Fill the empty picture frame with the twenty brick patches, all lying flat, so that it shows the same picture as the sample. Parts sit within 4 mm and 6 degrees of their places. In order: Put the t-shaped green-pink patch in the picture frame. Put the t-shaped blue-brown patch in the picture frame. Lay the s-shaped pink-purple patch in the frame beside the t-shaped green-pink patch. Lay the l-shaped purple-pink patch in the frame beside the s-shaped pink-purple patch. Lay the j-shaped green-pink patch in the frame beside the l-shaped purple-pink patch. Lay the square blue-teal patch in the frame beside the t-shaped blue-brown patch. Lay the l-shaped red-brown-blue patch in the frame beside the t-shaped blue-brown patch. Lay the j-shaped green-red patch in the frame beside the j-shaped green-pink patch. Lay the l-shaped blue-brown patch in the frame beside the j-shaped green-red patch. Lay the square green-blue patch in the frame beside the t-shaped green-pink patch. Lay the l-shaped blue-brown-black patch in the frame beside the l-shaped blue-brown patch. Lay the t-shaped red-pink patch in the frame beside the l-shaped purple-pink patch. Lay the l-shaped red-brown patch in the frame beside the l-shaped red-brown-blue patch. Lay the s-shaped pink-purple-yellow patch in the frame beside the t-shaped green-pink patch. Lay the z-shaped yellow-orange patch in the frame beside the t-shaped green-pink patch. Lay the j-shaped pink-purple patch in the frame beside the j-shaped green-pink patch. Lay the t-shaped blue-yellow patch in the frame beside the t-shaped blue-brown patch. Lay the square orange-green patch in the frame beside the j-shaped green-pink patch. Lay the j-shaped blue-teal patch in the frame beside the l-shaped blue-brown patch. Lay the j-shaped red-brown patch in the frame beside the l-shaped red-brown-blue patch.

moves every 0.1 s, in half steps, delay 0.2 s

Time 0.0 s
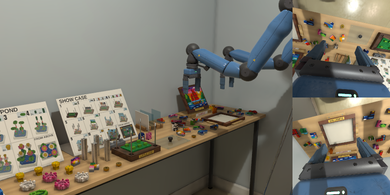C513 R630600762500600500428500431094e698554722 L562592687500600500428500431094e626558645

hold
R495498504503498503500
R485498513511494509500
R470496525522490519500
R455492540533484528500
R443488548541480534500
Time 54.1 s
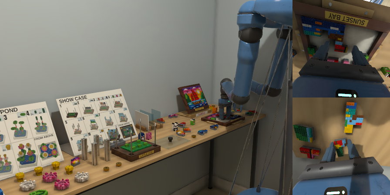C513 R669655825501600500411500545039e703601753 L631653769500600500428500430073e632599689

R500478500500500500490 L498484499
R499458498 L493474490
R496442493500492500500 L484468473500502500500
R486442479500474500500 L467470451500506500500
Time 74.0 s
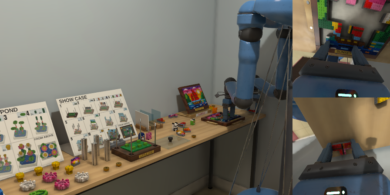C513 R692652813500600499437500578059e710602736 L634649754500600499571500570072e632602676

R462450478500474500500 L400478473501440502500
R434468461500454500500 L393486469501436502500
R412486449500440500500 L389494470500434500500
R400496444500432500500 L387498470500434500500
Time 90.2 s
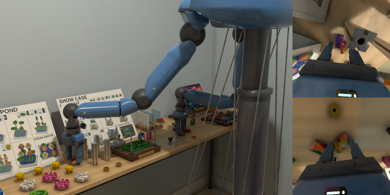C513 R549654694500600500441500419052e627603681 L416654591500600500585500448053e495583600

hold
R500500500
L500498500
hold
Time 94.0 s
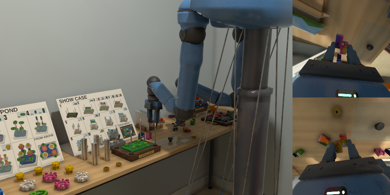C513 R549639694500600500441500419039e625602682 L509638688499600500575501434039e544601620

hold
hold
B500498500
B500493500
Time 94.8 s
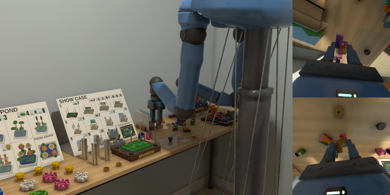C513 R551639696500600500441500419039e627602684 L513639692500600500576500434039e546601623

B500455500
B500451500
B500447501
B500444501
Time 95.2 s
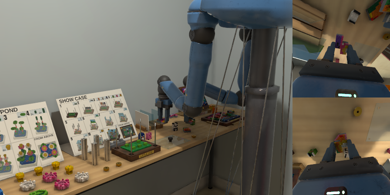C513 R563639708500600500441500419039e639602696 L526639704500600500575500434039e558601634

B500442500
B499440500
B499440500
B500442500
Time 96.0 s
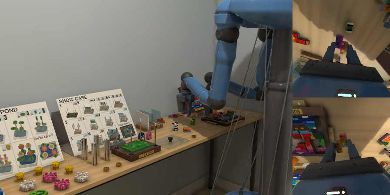C513 R603639746500600500441500419039e680602735 L565638742499600500576500435039e600601674

B500465500
B500472500
B500479500
B500487500
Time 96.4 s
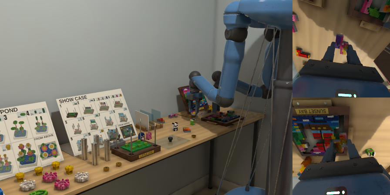C513 R614639757500600500441500419039e690602744 L577638753499600500576500435039e609601683

hold
hold
hold
hold
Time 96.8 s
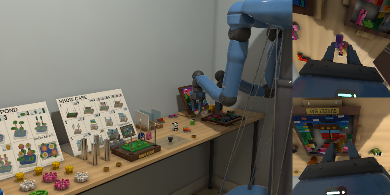C513 R619639761500600500441500419039e694602749 L582638757499600500576500435039e614601687

hold
hold
R514500511 L513500509 B500500500
R528498525 L524500518
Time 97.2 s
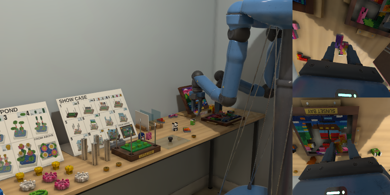C513 R618639761500600500441500419039e694602749 L581638757500600500576500435039e614601687

R550498544 L543500533500502500500
R570498561 L562500547500504500500
R583500571 L573502556500504500500
R586500575 L577504557500504500500
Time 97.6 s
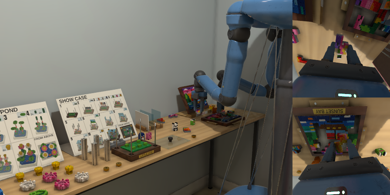C513 R624639766500600500441500419039e699603748 L586639761500600500575500434039e614601689

R586498575501500498500 L575506557501504498500
R586498575 L575508557501504498500
R585498575 L575508557
R587498577 L575508555500504500500
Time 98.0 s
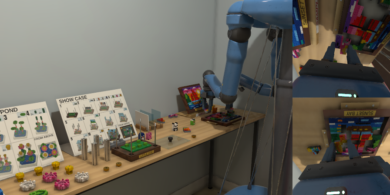C513 R643639782500600499441499419039e708602741 L603640774499600500573500432039e616599697

R588500579 L575510557
R587500577502500499500 L570510555502504499500
R584498573 L557514544
R578498567504500499500 L541516532
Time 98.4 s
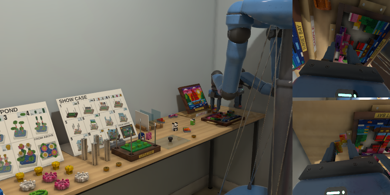C513 R662639799500600499441499419039e706601736 L620642786499600499571500430039e620596708

R557498552 L522514517
R537498533 L507512504499502498500
R518498518
hold
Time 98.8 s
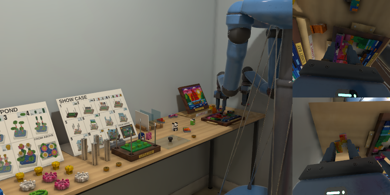C513 R679638813499600500441500419039e700602739 L630645794499600500570500429039e623593714

L500500500
hold
hold
hold
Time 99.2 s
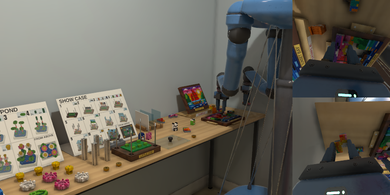C513 R681638815500600501441501419039e699602740 L630646794500600500570500428039e623592715

L498502499
L496504495500498500500
L496506495
L499508498
L500510500
L500510500
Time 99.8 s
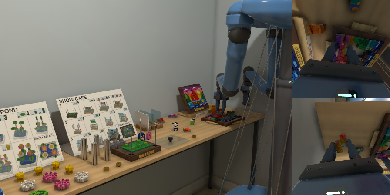C513 R681638815500600501441501419039e699602740 L629648793500600500571500429039e623593714

L500510500
L500510500
L500510500
R500500500
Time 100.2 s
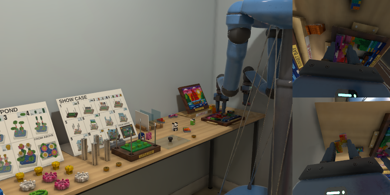C513 R681638815500600501441501419039e699602740 L629650793500600500570500429039e623593714

hold
hold
hold
L499500498500500500529
hold
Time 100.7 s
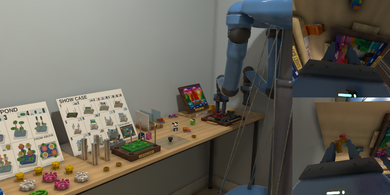C513 R681638815500600501441501419039e699602740 L629651793500600500570500429039e623593714

L500500500
hold
hold
hold
hold
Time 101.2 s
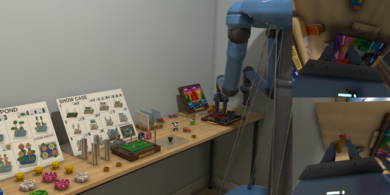C513 R681638815500600501441501419039e699602740 L629651793500600499570500429057e623593714

hold
L500498500
R494500495500506500500 L500492500500502500500
R485500490500516500500 L496484499500504500500
R472500481500530500500 L479472492500514500500
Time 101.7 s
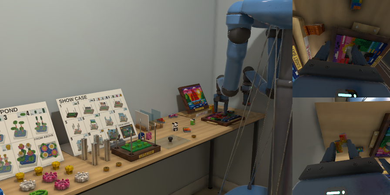C513 R681638815500600501441501419039e699602740 L629650793500600499570499429068e623593714

R461500474500542500500 L460464483500528500500
R453500468498548501500 L432466474500550500500
R451500467498550501500 L407474467500566500500
R451500467498552501500 L393484462500574500500
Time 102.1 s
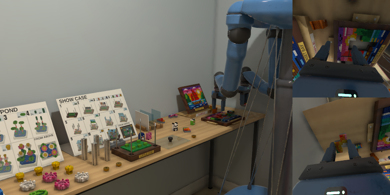C513 R674639811500600501422501437039e701602739 L623644791500600500557500418068e622594712

R451500467499552502500 L390492459500580500500
R451500467501552502500 L391494461500580500500
R453500466500552500500 L391494461500580500500
R453500468498552501500 L391494461501578502500
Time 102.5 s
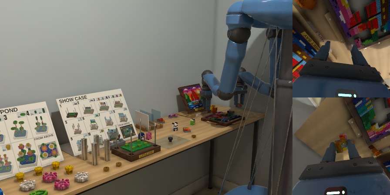C513 R661639802500600500403500477039e704602738 L596640781501600500495500400068e613597705

R451500468499552502500 L391494461501572502500
R451500467501552502500 L390498467498554501500
R451502467500554500500 L392502479498534501500
R451506468498554501500 L401506510501518502500
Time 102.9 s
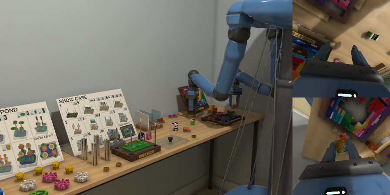C513 R652639796500600500401500512039e705602740 L575639774501600501449501414068e608597702

R451510468499552502500 L410510541
R454516470501550502500 L420514561
R456520471500548500500 L434518565
R466522477498536501500 L456526548
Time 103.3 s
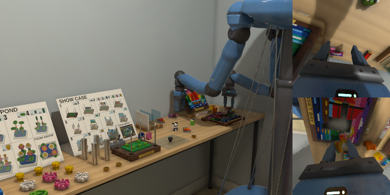C513 R639641787500600500416500554039e704602744 L551642780501600500439501420068e594589713

R477520486499524502500 L477534528
R490514493501512502500 L493530512
R499510496500504500500 L499518504
L501508502
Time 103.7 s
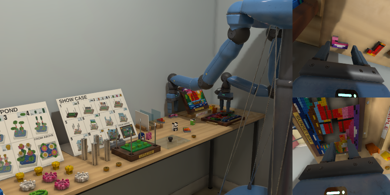C513 R634645784500600500428500570039e702602745 L544648787501600500440500420068e588583720

hold
hold
R500500500 L502500501
hold
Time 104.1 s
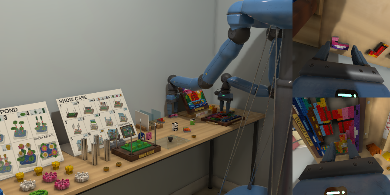C513 R634646784500600500429500570039e702602745 L544650787500600500440501420068e588582721

L500500500
hold
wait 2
R501502502 L500502500
R502506501 L500506500
